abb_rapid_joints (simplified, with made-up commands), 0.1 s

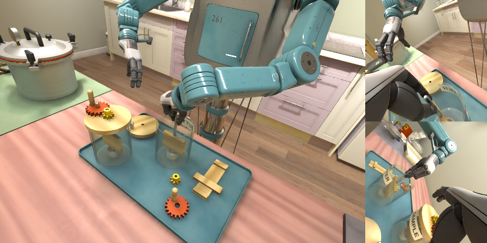R joints 31 54 -47 119 53 -45 -7, 434 -164 221, 28 8 -96, 53 82 22, 96, tips 16 -34 108, 21 128 108, 4 129 109. L joints 55 10 -50 57 84 -88 -62, 447 42 177, -25 1 -97, 15 99 -3, 1, tips 15 -36 125, 16 -59 125, 7 -45 63. Torso joints 518. Base. Camera 845 303 532, -69 -41 -60, -58 81 11
T_ROB_R: MoveAbsJ [31.4,54.3,-47.1,119.4,52.5,-45.1,-6.6], v10, fine, tool0;
T_ROB_R: g_MoveTo 96.0;
T_ROB_R: Set_thumb [15.7,-34.1,108.1];
T_ROB_R: Set_index [21.2,128.1,108.2];
T_ROB_R: Set_middle [3.9,129.1,109.0];
T_ROB_L: MoveAbsJ [54.7,10.3,-50.2,56.7,84.1,-88.0,-61.5], v10, fine, tool0;
T_ROB_L: g_MoveTo 1.2;
T_ROB_L: Set_thumb [15.0,-35.6,124.6];
T_ROB_L: Set_index [15.8,-58.5,125.5];
T_ROB_L: Set_middle [6.7,-45.1,62.7];
Set_torso [518.0];
Set_base [0.0,0.0,0.0];

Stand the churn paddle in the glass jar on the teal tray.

T_ROB_R: MoveAbsJ [36.7,54.3,-54.4,111.4,72.5,-41.9,-34.3], v400, fine, tool0;
T_ROB_R: Set_thumb [15.7,-35.0,107.5];
T_ROB_R: Set_index [21.2,127.8,108.4];
T_ROB_R: Set_middle [3.9,128.8,109.2];
T_ROB_L: MoveAbsJ [54.7,10.4,-50.1,56.9,84.1,-88.1,-61.4], v10, fine, tool0;
T_ROB_L: g_MoveTo 4.0;
T_ROB_L: Set_thumb [15.0,-33.2,124.5];
T_ROB_L: Set_index [15.3,-61.1,125.5];
T_ROB_L: Set_middle [6.7,-45.1,62.6];
